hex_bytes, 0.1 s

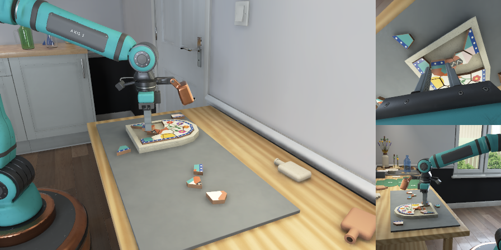R -133 355 878, 0 100 0, -10 0 100, 36. Camera 1204, 0 38 93, 100 0 0

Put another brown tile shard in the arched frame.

83785381D8067FD712B69
